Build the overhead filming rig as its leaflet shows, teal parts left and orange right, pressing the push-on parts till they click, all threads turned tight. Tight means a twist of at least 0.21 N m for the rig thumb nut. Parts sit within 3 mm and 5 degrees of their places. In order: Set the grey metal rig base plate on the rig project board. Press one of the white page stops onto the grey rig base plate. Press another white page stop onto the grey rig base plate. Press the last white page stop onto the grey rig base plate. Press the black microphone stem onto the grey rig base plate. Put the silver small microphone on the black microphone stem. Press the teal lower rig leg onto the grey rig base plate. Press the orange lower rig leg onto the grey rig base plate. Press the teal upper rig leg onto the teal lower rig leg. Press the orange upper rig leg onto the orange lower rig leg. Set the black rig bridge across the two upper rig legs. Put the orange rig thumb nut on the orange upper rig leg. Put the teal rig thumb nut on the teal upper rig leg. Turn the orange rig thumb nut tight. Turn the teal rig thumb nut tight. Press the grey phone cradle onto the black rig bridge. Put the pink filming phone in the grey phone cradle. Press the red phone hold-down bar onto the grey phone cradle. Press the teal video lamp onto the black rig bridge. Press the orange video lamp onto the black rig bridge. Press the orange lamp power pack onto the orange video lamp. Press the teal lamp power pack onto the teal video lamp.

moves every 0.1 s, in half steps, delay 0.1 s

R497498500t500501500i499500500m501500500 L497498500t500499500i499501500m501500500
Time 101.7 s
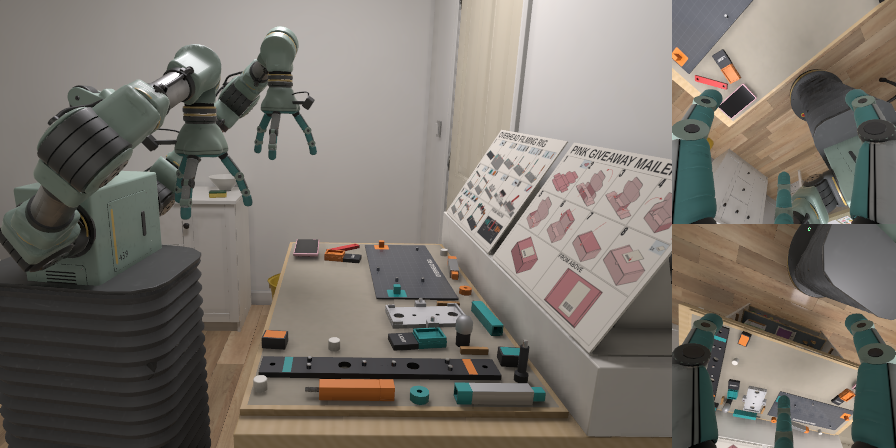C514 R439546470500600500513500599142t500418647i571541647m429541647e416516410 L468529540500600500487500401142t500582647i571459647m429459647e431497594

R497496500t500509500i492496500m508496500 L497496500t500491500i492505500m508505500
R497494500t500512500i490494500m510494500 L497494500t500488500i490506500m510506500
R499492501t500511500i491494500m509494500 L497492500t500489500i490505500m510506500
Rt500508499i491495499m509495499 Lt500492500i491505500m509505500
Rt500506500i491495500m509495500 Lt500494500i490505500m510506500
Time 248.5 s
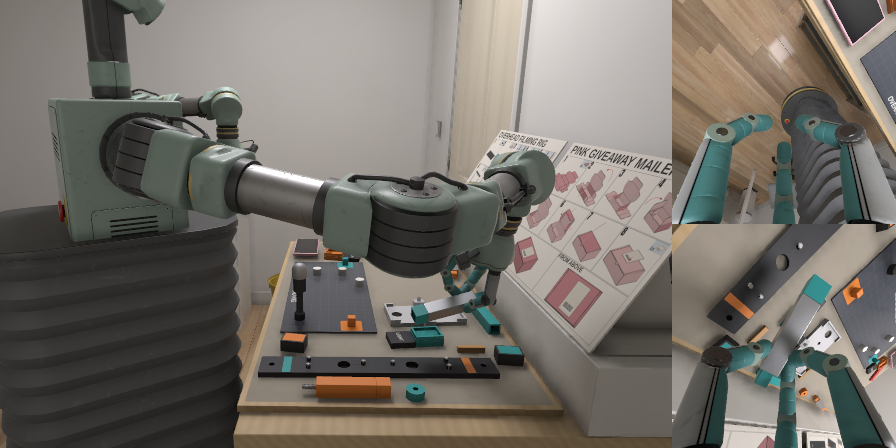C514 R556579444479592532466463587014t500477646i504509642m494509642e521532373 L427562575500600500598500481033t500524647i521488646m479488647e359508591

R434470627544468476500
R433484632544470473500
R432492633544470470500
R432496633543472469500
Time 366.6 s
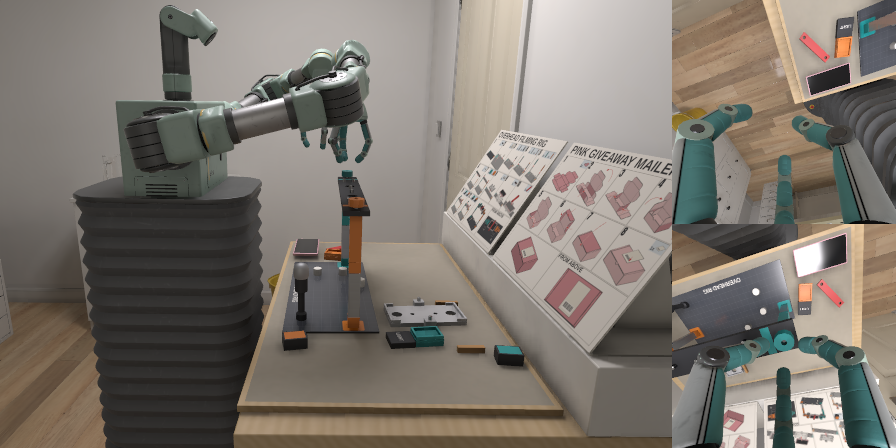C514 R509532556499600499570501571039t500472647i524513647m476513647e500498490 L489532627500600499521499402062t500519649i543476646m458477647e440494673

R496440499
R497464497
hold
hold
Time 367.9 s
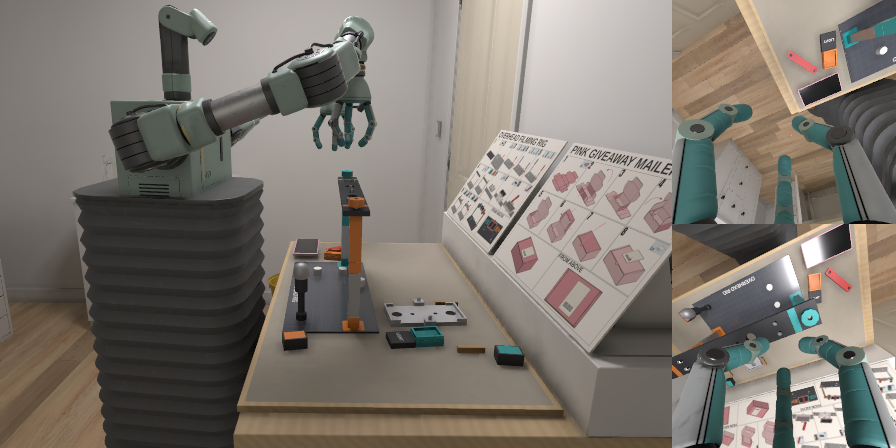C514 R510522540499600499580501560039t500472647i524514647m476513647e491488480 L501532614500600499507499400062t500519649i543476646m458477647e456494667

B500499445
B500500457
B500500474
hold
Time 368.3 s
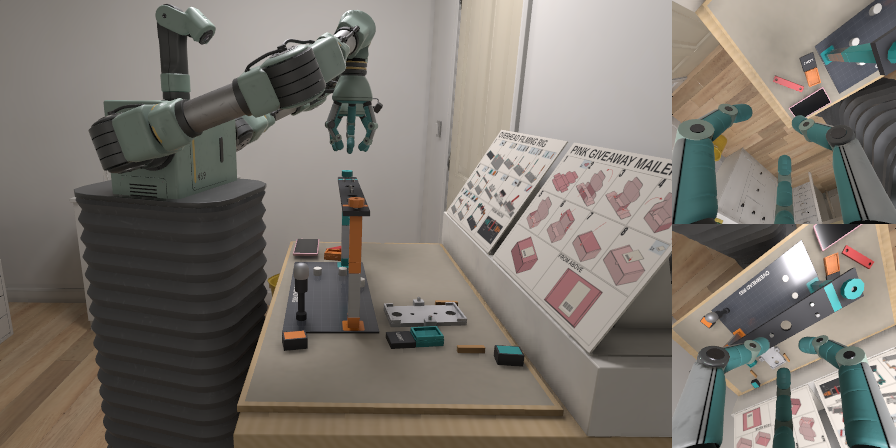C514 R510522523499600500588501548039t500472647i524514647m476513647e481488466 L512532597500600500492500400062t500519649i543476646m458477647e477494657

hold
hold
hold
hold
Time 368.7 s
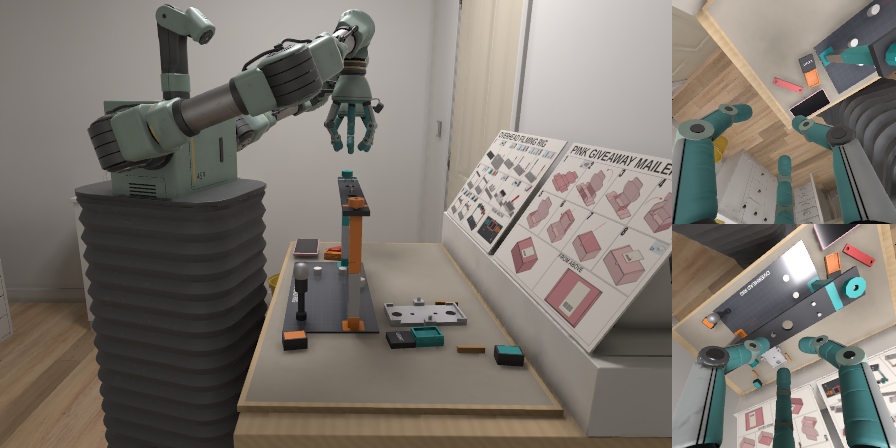C514 R509522523499600499588501547039t500472647i524514647m476513647e480488465 L512532597500600499491499400062t500519649i543476646m458477647e479494655

R497498486500492500500 L495496490500492500500t500509498i494503500m506503500
R496500478500484500500 L495496485500484500500i489505500m511505500
R497502459500468500500 L495496470500468500500t500507498i489505500m511505500
R499504442501454499500 L494494456500454500500i489506500m511506500
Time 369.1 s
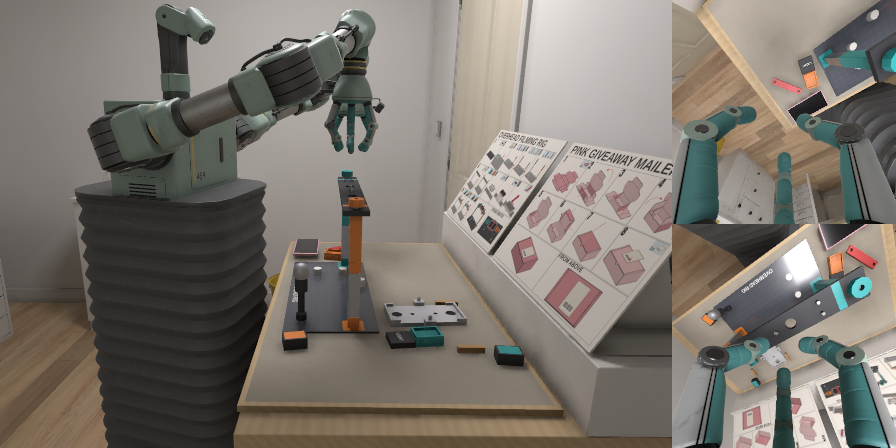C514 R510522521499600499585501552039t500472647i524514647m476513647e480488463 L512532596500600499497499400057t500527647i536479647m465480647e479494655

R500506424503440500500 L492492444500440500500i490506500m509505500
R501508414503434500500 L492492435500434500500t500493497i492505497m508505497
R499508409500430500500 L490492434500430500500t500501500i498501500m503502500
R499508409500428500500 L492494435500428500500t500496499i494503498m506504498
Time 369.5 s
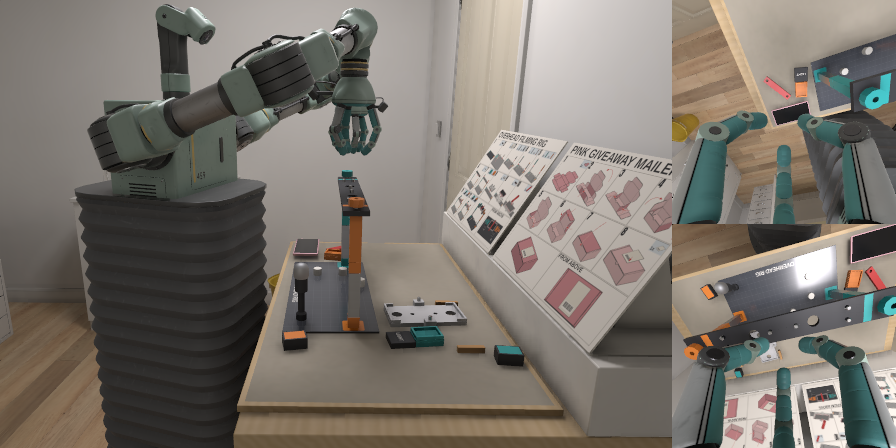C514 R510524509499600500564500577039t500472647i524514647m476513647e477488453 L511531587500600500529500404039t500525645i525486645m475486646e484492650

R501508411500428500500 L492494435500428500500t500489496i484509494m516509493
R499508412500428500500 L492494435500428500500t500499500i499501500m502501500
R501508411500428500500 L492492435500428500500t500506502i504498503m495497503
R499508409500428500500 L490492434500428500500
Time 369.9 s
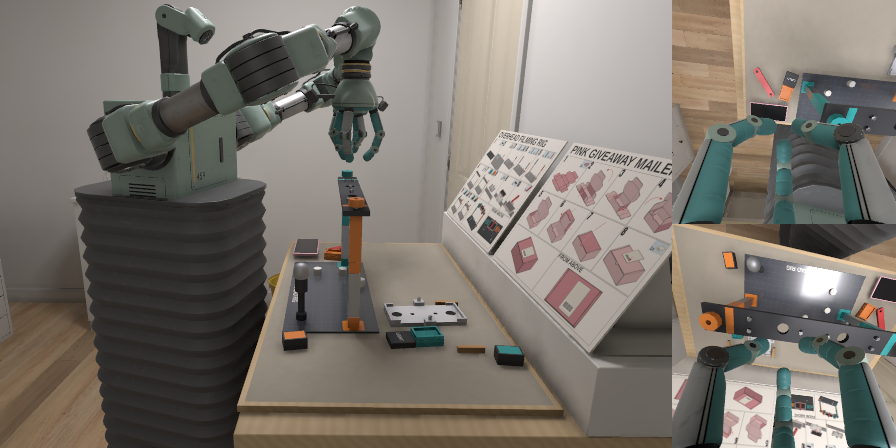C514 R511526495499600500528500596039t500472647i524514647m476513647e471487442 L510530577500600500564500424024t500520644i518490643m483491643e491490643

R499508409500428500500 L490492434500428500500m495497502
R499508409500428500500 L490492434500428500500
R499508409500430500500 L492494435500428500500i501500500
R499510412501430499500 L493496437500430500500
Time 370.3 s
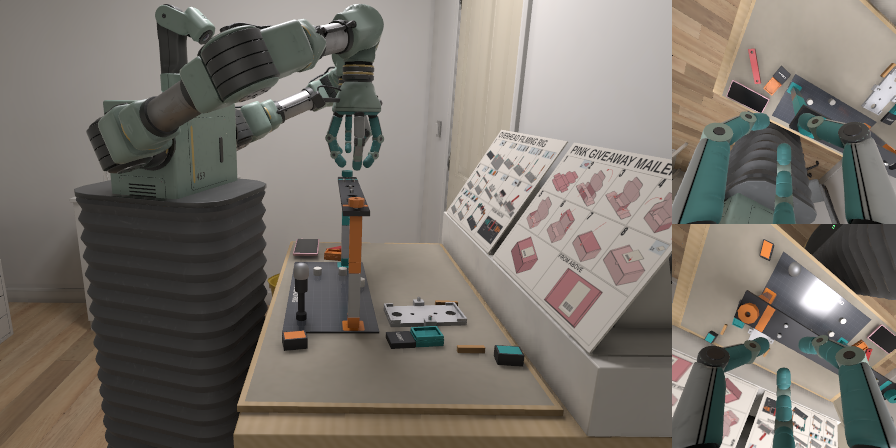C514 R511527480499600500488500599039t500472647i524514647m476513647e465486432 L509530566500600500589500455039t500528647i524486647m476486647e497489634

R498514422501438499500 L492502444500438500500
R499520436500448500500 L492510452500448500500
R498522458500466500500 L494516468500464500500
R499520477500480500500 L496516483499478501500
